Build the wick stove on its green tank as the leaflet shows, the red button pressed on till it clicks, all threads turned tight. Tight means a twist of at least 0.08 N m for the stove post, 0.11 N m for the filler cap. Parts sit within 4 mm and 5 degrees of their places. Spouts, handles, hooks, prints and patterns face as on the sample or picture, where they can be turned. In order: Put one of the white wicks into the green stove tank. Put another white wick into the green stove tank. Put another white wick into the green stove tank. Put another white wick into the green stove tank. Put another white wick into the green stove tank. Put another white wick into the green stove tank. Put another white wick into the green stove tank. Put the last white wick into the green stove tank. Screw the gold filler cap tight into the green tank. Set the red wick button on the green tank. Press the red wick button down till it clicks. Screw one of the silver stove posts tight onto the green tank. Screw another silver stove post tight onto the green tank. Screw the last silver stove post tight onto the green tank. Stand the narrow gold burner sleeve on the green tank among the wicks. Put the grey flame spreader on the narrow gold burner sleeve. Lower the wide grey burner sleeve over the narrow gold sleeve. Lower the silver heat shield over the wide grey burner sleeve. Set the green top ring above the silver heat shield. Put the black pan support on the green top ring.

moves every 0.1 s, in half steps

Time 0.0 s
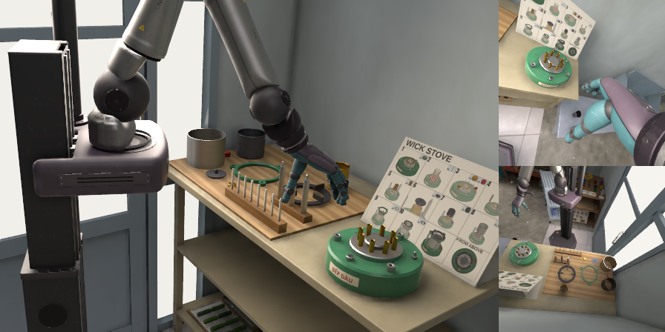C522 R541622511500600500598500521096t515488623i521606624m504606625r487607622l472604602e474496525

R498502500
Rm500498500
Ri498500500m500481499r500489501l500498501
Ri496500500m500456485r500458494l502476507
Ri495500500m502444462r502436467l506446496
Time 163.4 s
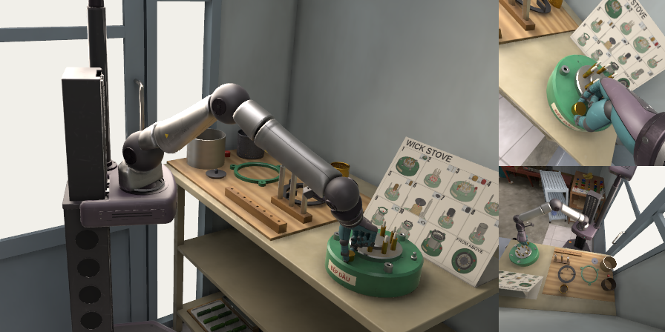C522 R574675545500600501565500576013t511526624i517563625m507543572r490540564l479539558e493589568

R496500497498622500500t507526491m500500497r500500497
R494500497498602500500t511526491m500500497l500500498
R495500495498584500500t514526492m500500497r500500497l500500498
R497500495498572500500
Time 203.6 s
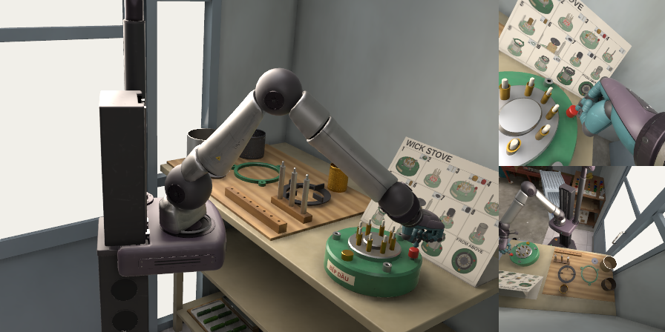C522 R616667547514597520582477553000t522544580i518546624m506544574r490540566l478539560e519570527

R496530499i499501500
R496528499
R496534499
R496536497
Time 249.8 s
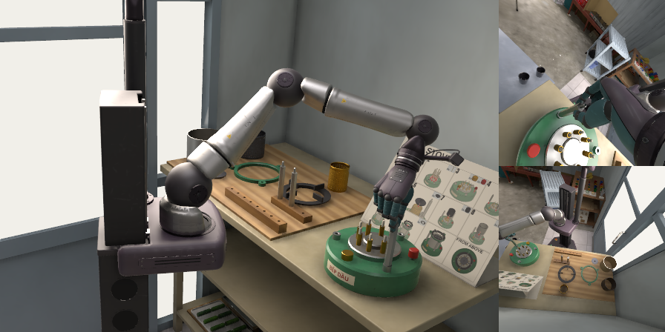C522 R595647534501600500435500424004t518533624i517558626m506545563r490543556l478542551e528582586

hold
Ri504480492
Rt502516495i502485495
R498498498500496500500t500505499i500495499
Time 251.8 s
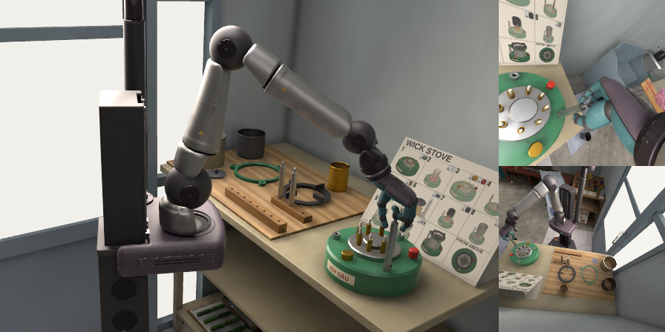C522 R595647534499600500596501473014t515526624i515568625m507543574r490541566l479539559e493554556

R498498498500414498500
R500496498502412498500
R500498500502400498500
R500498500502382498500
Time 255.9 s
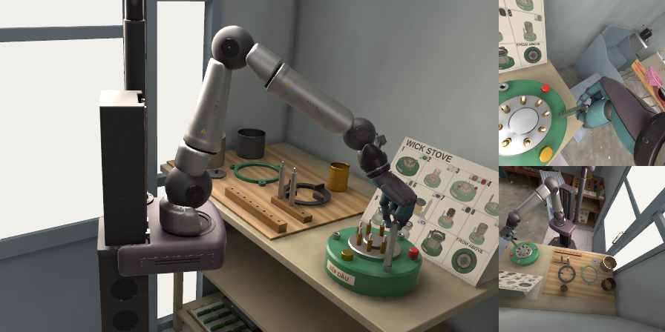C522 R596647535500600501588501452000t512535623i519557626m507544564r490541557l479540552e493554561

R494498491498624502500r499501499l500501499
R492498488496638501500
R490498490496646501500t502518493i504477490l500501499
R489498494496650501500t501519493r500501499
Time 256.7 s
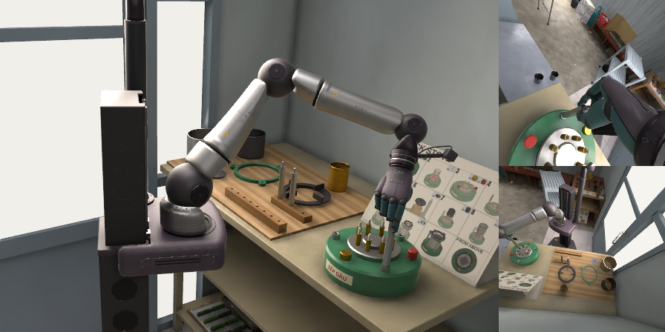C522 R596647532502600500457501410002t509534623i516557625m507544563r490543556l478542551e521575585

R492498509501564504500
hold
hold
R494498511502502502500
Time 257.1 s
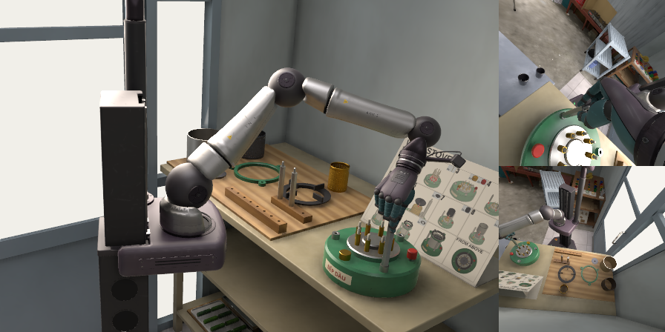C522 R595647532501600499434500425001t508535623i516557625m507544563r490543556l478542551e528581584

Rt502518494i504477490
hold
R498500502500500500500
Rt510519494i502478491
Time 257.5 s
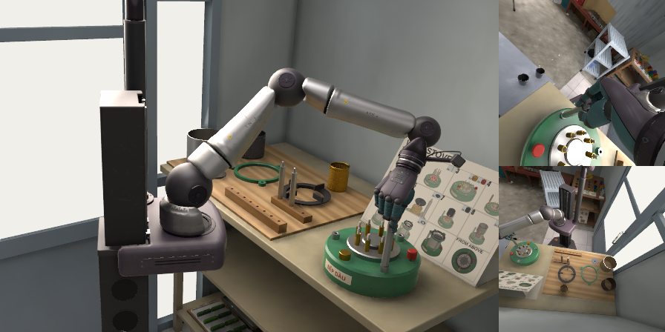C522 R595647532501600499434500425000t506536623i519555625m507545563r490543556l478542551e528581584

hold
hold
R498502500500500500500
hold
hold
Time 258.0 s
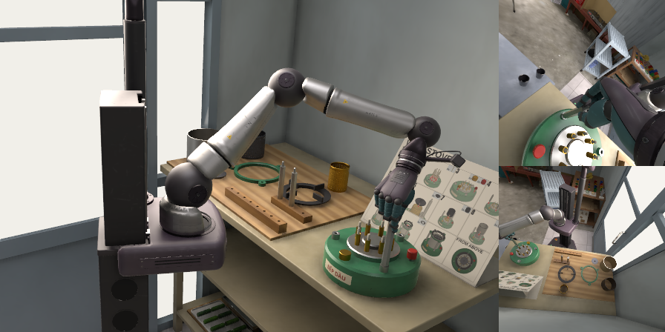C522 R595647532502600498433500426000t506535623i518553625m507545563r490543556l478542551e528581584

hold
hold
R498502500500500500500
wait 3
R497500505502496502500t511519494i502482492
R496498511504490503500t510511497i501491496m500500503r500499502l500499501
R496498511504480503500t509499500i498505499m500500506r500499504l501498505
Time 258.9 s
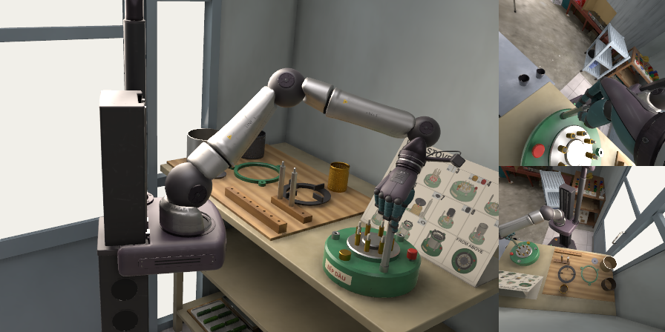C522 R595647532501600499435500424000t507535623i519553625m507544564r490542556l478542551e528581584

R496498507504466503500t508492501i498512500m500497509r500499506l501497507
R495498505502432502500t506490501i498512500m499499508r500499505l501498507
R495498503500396500500i497510500
R498500502500370500500t500497501r500500502
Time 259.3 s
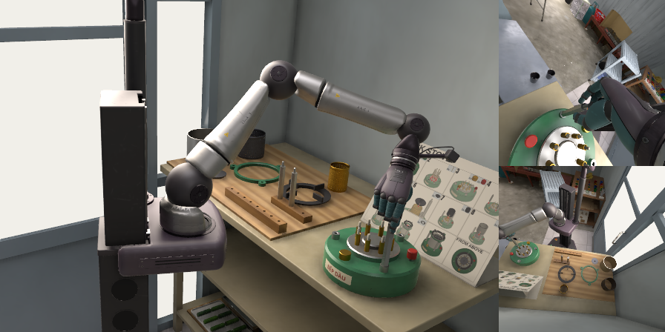C522 R595647533500600500460500408013t516527624i516567626m506543573r490541563l479539558e521575585

R500502500500356500500i499501500r500500502l500500501
R500502498498352500500i500498500r500500502
R500502500498352500500r500500502
R500502502498360500500
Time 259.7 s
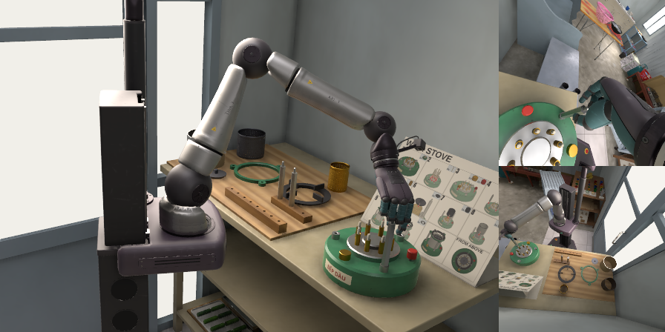C522 R595647533500600501536501407014t515527625i515568625m506543574r490541565l478539559e504562578

R500502502500368498500r500499501
R498500500500380498500
R498500500501394496500m500501501
R498498498499404496500
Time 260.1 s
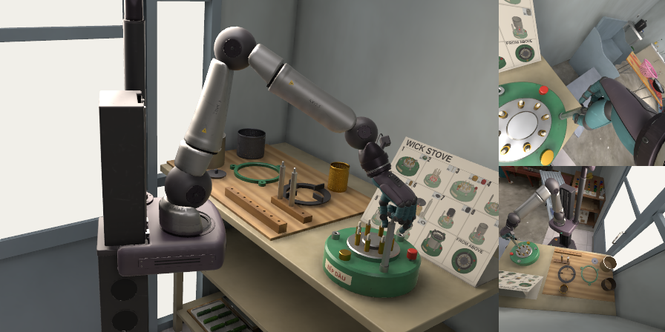C522 R595648534498600501587502450014t515527625i515567625m506543574r490540566l478539559e494555562

R498496498499412496500
R499496496498414498500
R499496496500414498500t500500499
R500496498500412498500
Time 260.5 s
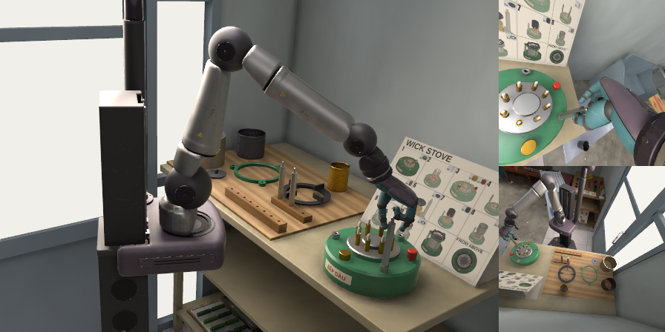C522 R595647534499600499600501495014t515526625i515567625m506544574r490540566l478539559e493554550

R502498498503402496500t500501499
R502498498503388496500
R502498498502374498500
R502498498502362498500t498503500
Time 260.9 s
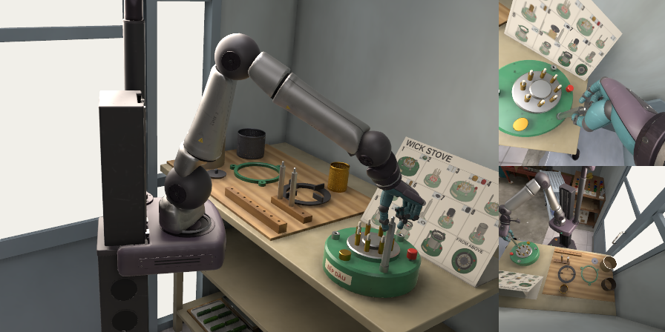C522 R595647534499600499591502542016t517525624i515567625m506544574r490540566l478539559e498556539

R500498498504356499500t497503500
R498498498504352499500t497504500
R498500498504352501500t497505499
R496500497502350500500t498505499
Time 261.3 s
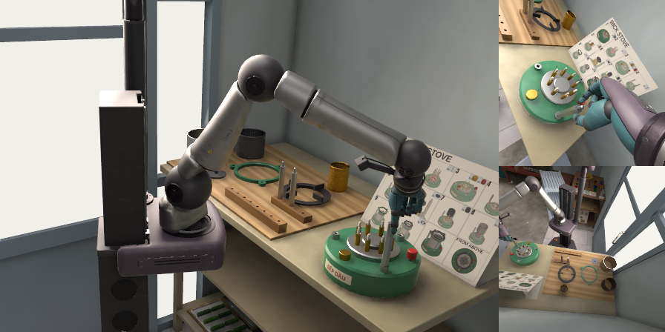C522 R596647534501600499526501597014t514527625i515567625m506544574r490540566l478539559e512565527

R495502497502372502500t500501500
R495500497502414502500t501499500
R496500497502456502500t501498500
hold
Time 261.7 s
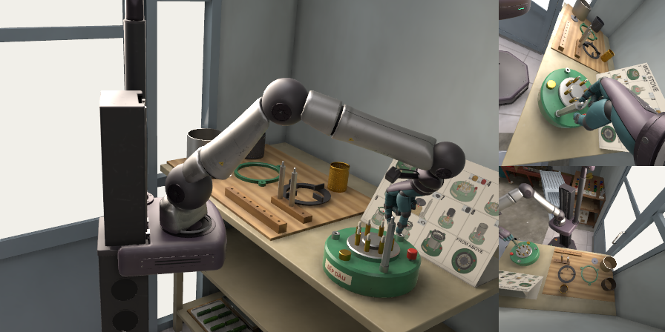C522 R595647534500600500470500596013t514528624i515567625m506544574r490540566l478539559e523575523

hold
hold
R490502500
R484502497
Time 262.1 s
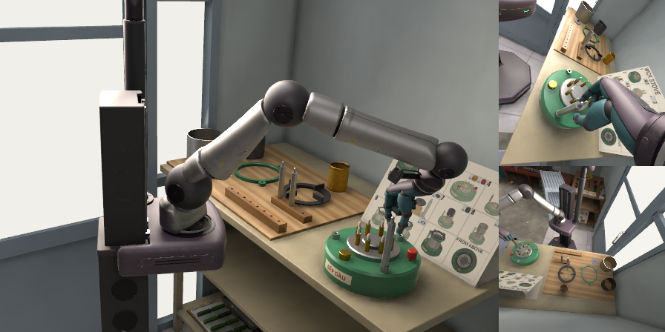C522 R595647534500600500468500595014t514527624i515567625m506544574r490540566l478539559e524575523

hold
hold
hold
hold
R496500499500502500500t500504500i500495500
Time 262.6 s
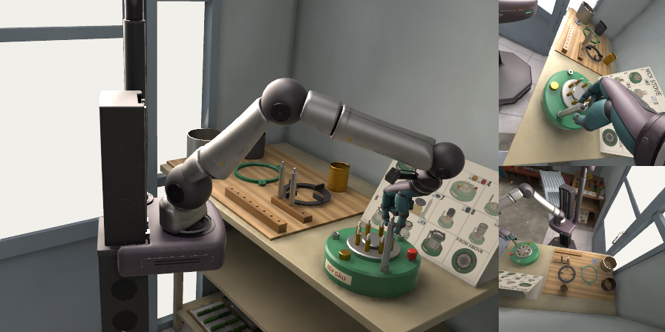C522 R594647533500600500468500595014t514527624i515567625m506544574r490540566l478539559e523574523

R496500499500504500500
R496500499500508500500i500495500
R498502500500510500500t500503500i500494500
R498502500500518500500t500503500i500495500
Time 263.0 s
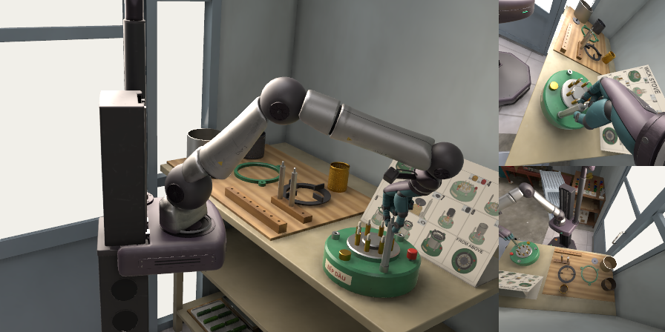C522 R594647533500600500471500596007t515531624i515562626m506544574r490540566l478539559e522574523

R498502500500530500500t500503500
R498502500500564500500t501504499i501493498
R498502500498600498500t502515495i503483493m500499497r500501498l501501498
R498502498498628498500t503525490i505473488m500500497r500500497
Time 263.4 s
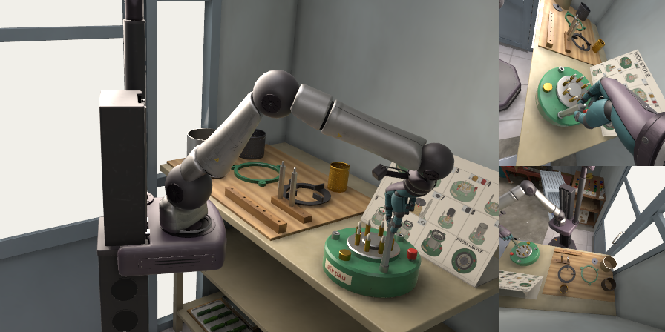C522 R594647533500600500499500600004t515532624i516559626m506544574r490540565l479539559e516569524

R498500498500642498500t504528488i506472486m500500497l501501497
R498500498500646498500t504528488i505472486m500500497r500500497
R498500498500646498500m500500497r500500497l500500498
R496500497500636498500m500500497l500500498
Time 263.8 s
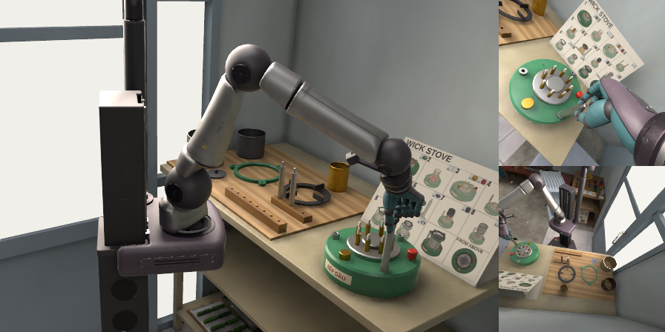C522 R594647533499600499570501572003t514533624i517558625m506544570r490540562l479540556e501558533

R496500497500626498500m500500497r500500497l500500498
R496500497500614498500
R496500497498600498500m500500497r500501497l500501498
R498500500498590498500
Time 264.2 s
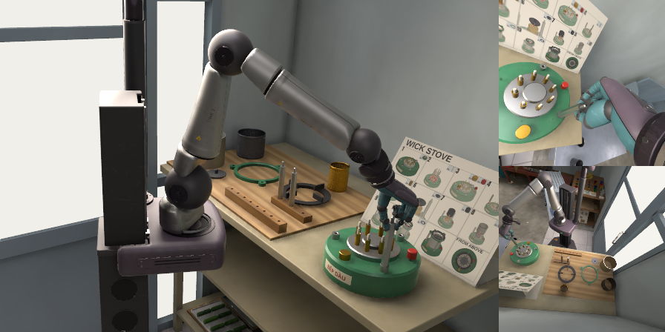C522 R594647533499600500599501514003t514534624i517559625m506544567r490540559l479540554e492554545

R498500500498582500500m500500497r500501498l500501498
R498500500500580500500
R498500500500580500500
R498500500498582500500t505527488m500501498r499501499l500501499
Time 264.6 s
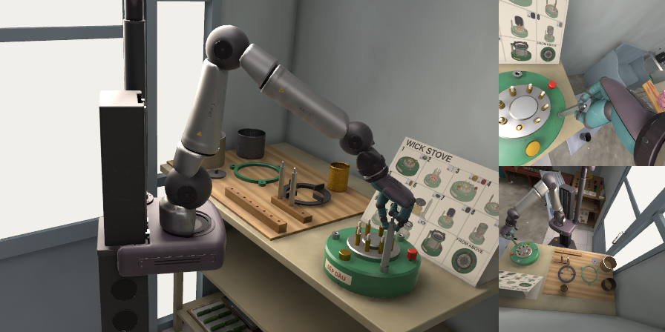C522 R594647533499600501597501475003t514534624i517559625m506544564r490541557l478541552e491553554

R498500500498586500500
R498500498498600500500e534520586
R498500498498618500500
R498500498498634500500
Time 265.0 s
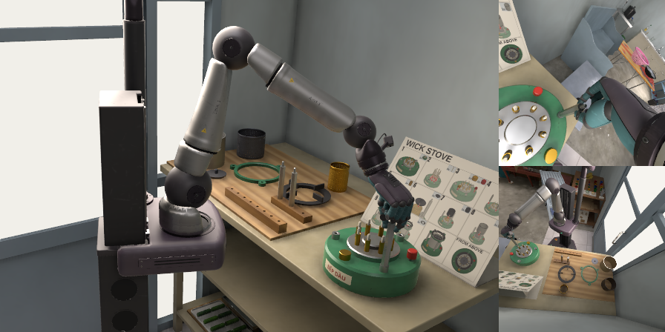C522 R593647533500600501574501433003t515534624i517558625m506545562r490542556l478542551e495556566

R498500500496644499500
R498500500496648499500t506528488i504472487r500501499
R498500500498648502500
R498500500500648502500
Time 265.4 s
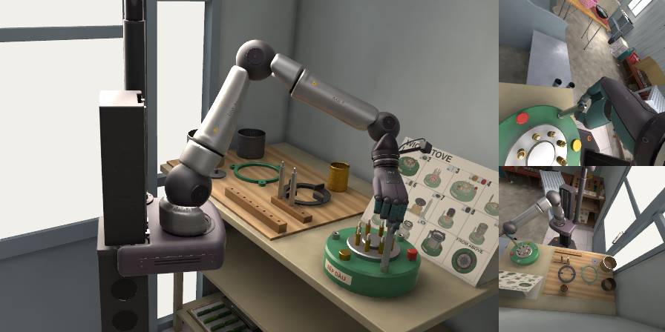C522 R593647533501600500496500400004t515533624i516558625m506545562r490543556l478542551e510566581

R498500500502644502500
R498500500502608502500
R498500500502564502500
R498500500
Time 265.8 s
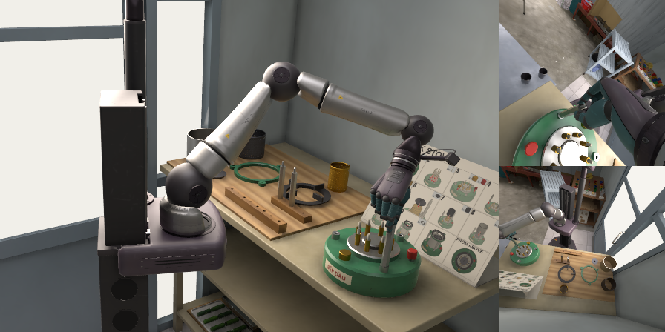C522 R593647533501600499438500422004t515533624i516558626m506545562r490543556l478542551e525577583

hold
hold
hold
R500500498500496500500t503517495i503484494
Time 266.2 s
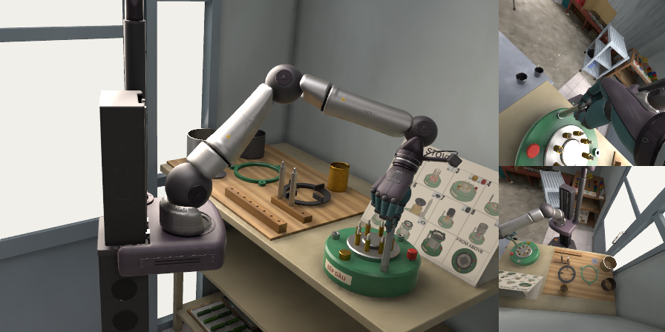C522 R593647533500600500434500425004t515533624i516558626m506545562r490543556l478542551e527578582

R500500498500490500500t500502500i500498500
R500500498500480500500t500498500i500502500
R500502498500466500500t500496500i499504500
R498502498500430500500t500493499i499507499m500500502r500499502l500499501
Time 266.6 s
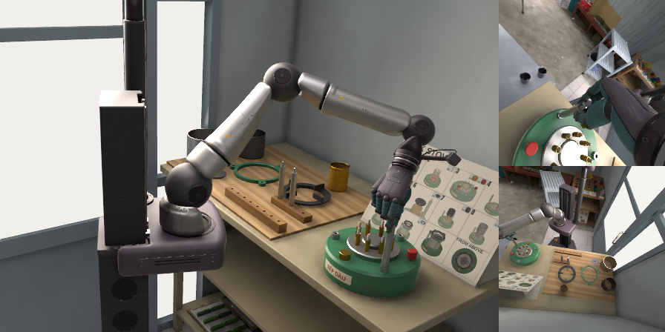C522 R593647533500600500441500419008t515530624i516561626m506545562r490543556l478542551e525577583

R498502498500392500500t500494500i499508499m500499505r500499504l501498503
R498500498500362500500t500498500i499505499m500497506r500498507l501498506
R500500500500348500500i500501500m500500505l500499503
R500502500500344500500m500500503l500500502
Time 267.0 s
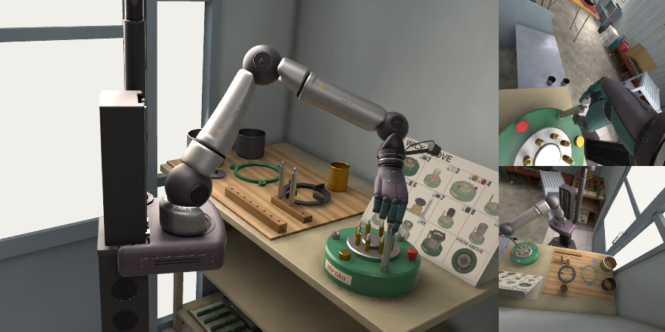C522 R594647532500600500491500400015t515525624i515568625m506543567r490541561l479540555e510565580

R500504502500346500500m500500502r500500502l500500502
R498502502498360500500m500500502r500500502
R497502504498376498500m500500502r500500502
R498500502498390498500m500500502r500500502l500500502
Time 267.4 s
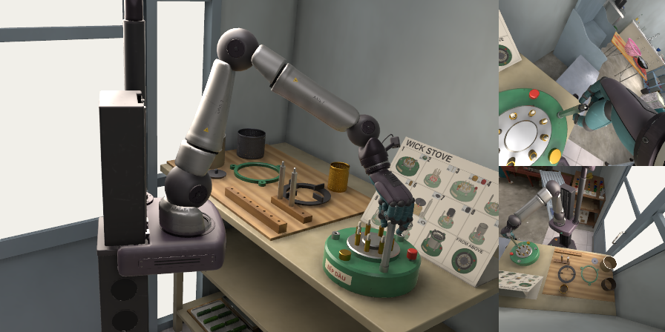C522 R594648533499600500572501430014t515526624i515567625m506543570r490540564l478540558e495556566

R500500500500402498500m500500502r500500502
R500498498500410498500m500500502l501500501
R500498498500416498500m500500502l501499501
R498498498501418496500m500500502
